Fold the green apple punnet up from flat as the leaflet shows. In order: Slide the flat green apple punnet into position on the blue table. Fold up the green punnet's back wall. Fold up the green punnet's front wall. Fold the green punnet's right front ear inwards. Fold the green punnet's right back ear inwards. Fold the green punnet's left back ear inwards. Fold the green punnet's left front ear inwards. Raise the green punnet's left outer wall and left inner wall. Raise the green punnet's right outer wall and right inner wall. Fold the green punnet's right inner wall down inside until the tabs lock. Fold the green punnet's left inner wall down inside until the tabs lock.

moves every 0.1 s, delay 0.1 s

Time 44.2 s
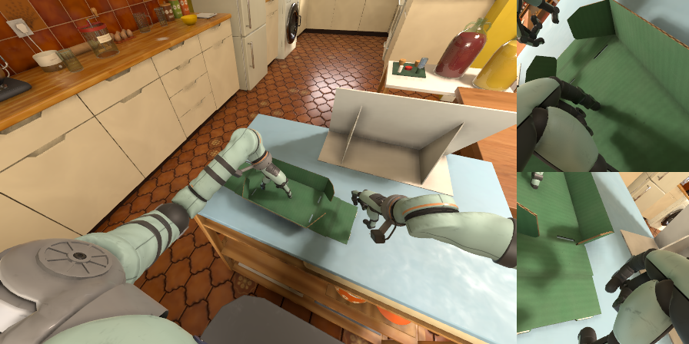C549 R561626316498600507477492597023t513514593i514563591m505537562e618562243 L505633344499600501409499542057t513507603i513412604m505463562e436608307

R501521498508492503500t500495498i499506500m500500501
R498516500505496502500
R496511502i500502500
R493505504
R491501506
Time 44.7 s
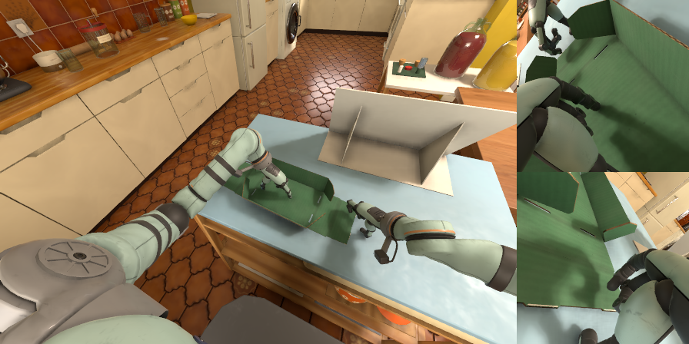C549 R560635317494598517467482593030t513510591i513569591m505537563e618572237 L505633344499600501409499542057t513507603i513412604m505463562e436608307

R489500507
R491500506
R495500504
R498500502
hold
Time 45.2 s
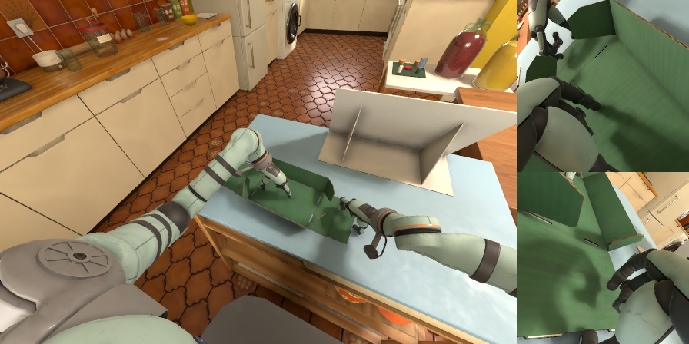C549 R557635319494598517467482593030t513510591i513569591m505537563e617573240 L505633344499600501409499542057t513507603i513412604m505463562e436608307

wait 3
R496500502t501500500
R493500503
R494500503
hold
Rt505502500 Li503513503
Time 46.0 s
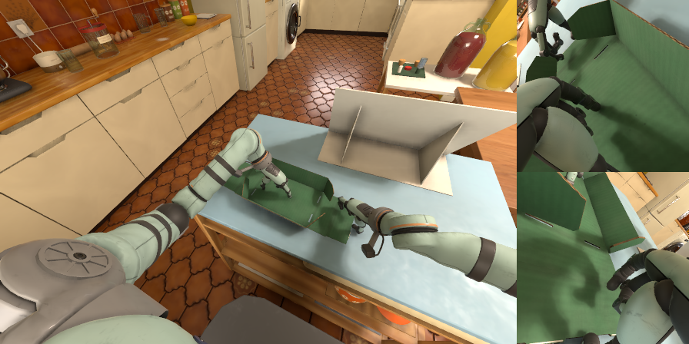C549 R555635319494598517467482593032t510509591i513569591m505537563e615574241 L505633344499600501409499541056t513506603i513413604m505463562e436608307

hold
Rt506502500
Rt506503499
hold
R496498503
R496494503t507503499
R494488503t507504499
R492485504t507504498
R490485505
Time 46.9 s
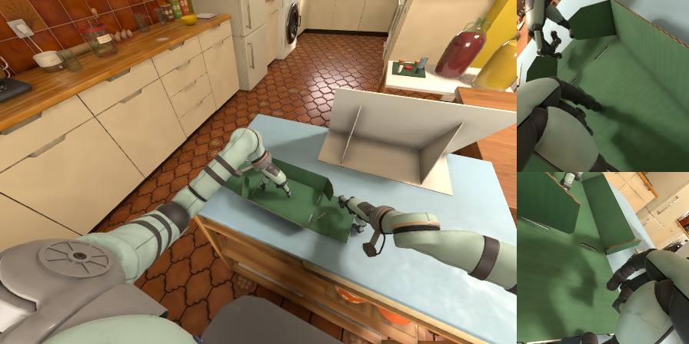C549 R555632319494598517467482593032t511508592i513569591m505537563e616571242 L505633344499600501409499541055t514506603i513413604m505463562e436608307

R488486507t508505498 Lt499502500
R488489507 Lt499504500
R489494507t508504498
R495501503e498500503 L497512500
R505510497 Lt500501500
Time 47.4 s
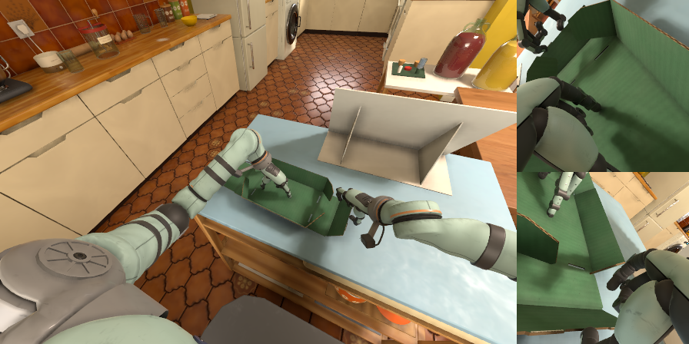C549 R552625322494598517467482593027t514513590i513569591m505537563e615568245 L505633344500600501409499541059t513510603i513413604m505463562e436608307

R511517494t504499500
R512523493500501500500t504498500 Lt500501500
R508521495t503497500
R502514498t501497500
R495506503t497497500
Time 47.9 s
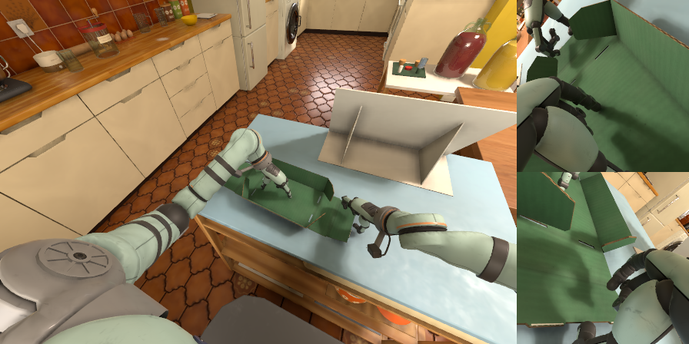C549 R557634318494598516467482593028t518513590i513569591m505537563e617571240 L505633344500600500409500541060t513510603i513413604m505463562e436608307

R488501507t495498500
R486494508
R489484507t497499500
R490475507
R487470508 Lt499501499
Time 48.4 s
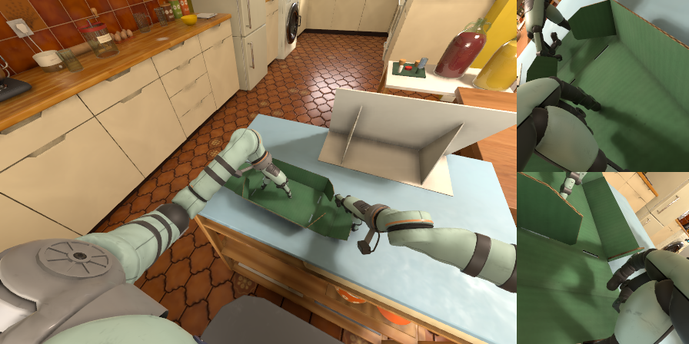C549 R552631321494598517468482593030t513510591i513569591m505537563e615571244 L505633344500600501409499541060t513510603i513413604m505463562e436608306

R482470510
R477472514
R472476517e484487526
R469482518e480490528
R468490519
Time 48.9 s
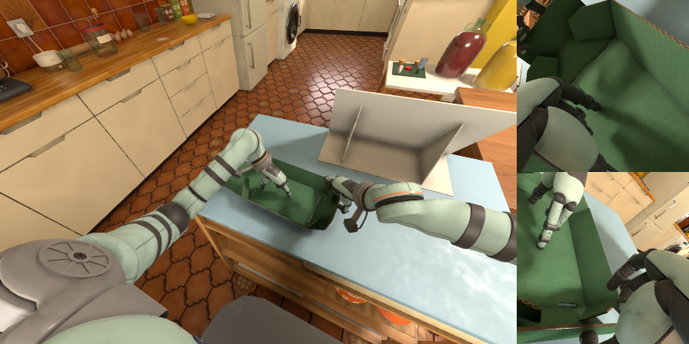C549 R540617328494598517468482593031t512510591i513569591m505537563e608564257 L505634344500600501409500541060t512511602i513413604m505463562e436608306

R469498519t501500500 Lt501499501
R472504517
R476509514
R482512511t501500500
R489512507
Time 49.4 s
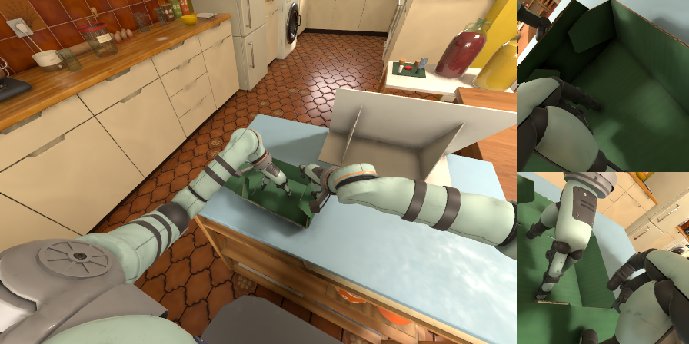C549 R526617336494599516468483593030t512510591i513569591m505537563e597567266 L505633344500600501409500541060t513511603i513413604m505463562e436608306

R494509504
R497506502
hold
R500503500
hold
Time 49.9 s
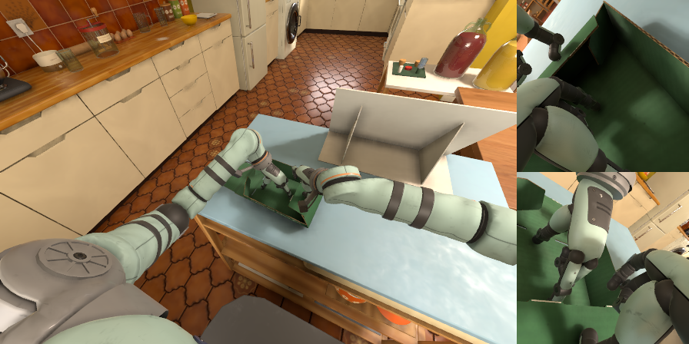C549 R522621339494598516468483593030t513511591i513569591m505537563e593570268 L505633344500600501409499541060t513510603i513412604m505463562e436608307

hold
R500502501
hold
R501502500t501499500
hold
hold
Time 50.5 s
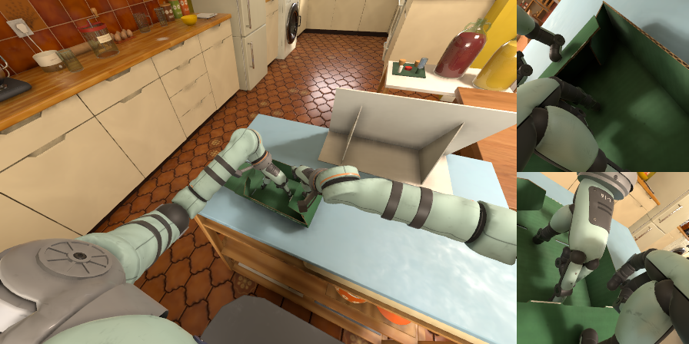C549 R522621339494598516468483593030t513510591i513569591m505537563e592570268 L505633344500600501409499541060t513510603i513412604m505463562e436608307

R502486499t500499501
R503470499
R505466498t500499500e509476501
R505471496500501500500e508478500
R502482491497506499500
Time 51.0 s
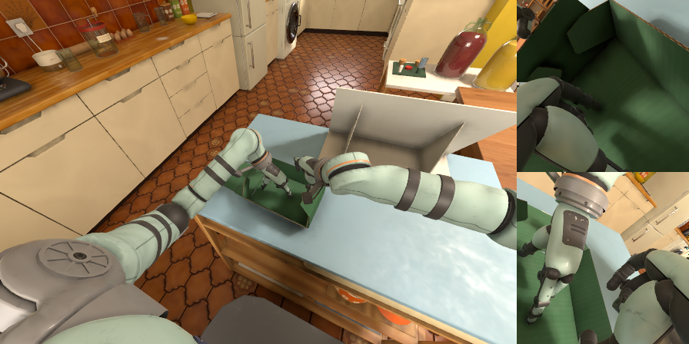C549 R524608337494598517468482593031t513509591i513569591m505537563e596561268 L505633343500600501409499541060t513510603i513412604m505463562e436608306

R498493487494510498500t500501500 L498509499
R496497486493512498500 L497497500
R496498485493513499500 L496481501e498490510
R496497485493513499500 L495462502e495482516
R495496484493513499500 L493452502501498501500i499492499e491477519
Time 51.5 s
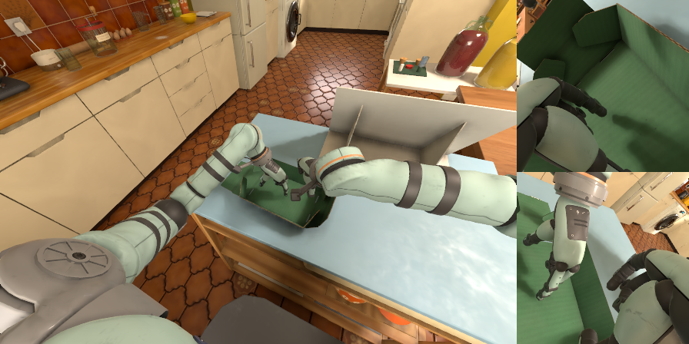C549 R522606329499600507487493599030t513510591i513569591m505537563e593557269 L504628343496600501409496541054t513510603i516424607m505463562e435606307

R495497484493513499500 L483461510499490497500i498487498e484483511
R496498485493513500500 L474476519498483494500i498488497e480493500
R496498486492513500500 L469489524498480493500e480502492
R495499486492514501500 L467497526498479492500i499497499e482508487
R493501487491516502500 L467500525499478492500e484510484
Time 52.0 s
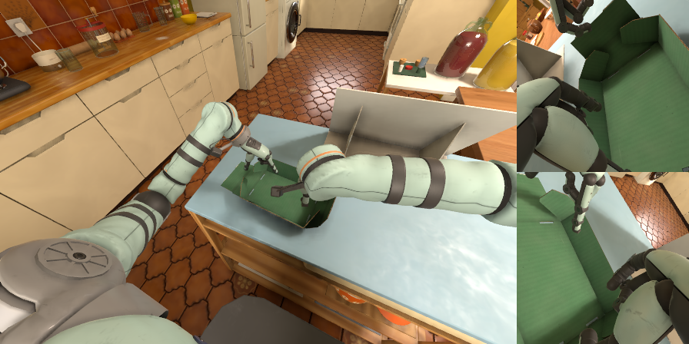C549 R520605321498600492516509598030t513510591i513569591m505537563e586550274 L490613354507600499401507513059t513510603i513413605m505463562e423601309

R490505488491516502500 L467501524500479493500e487509484
R486512496494511501500 L465506524501482494500e490508486
R483517504497505501500 L465512522501487495500e493507489
R483518507 L473513517501493498500e497504494
R486515507500500500500 L483511510
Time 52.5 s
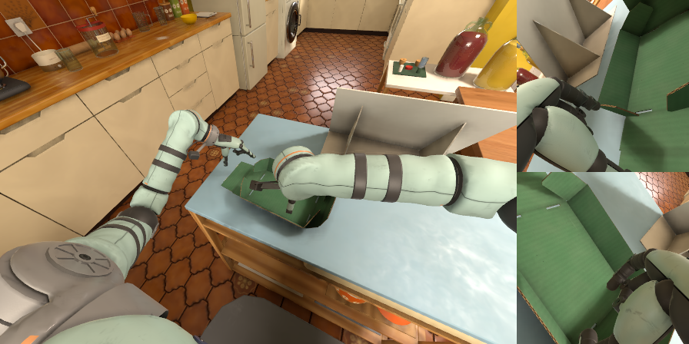C549 R512613320494598482532519593030t513510591i513569591m505537563e576553278 L473618367518598502403518484060t513510603i513411604m505463562e418605302

R493509503 L493506504
L498501500
L501498498500500500500
hold
hold
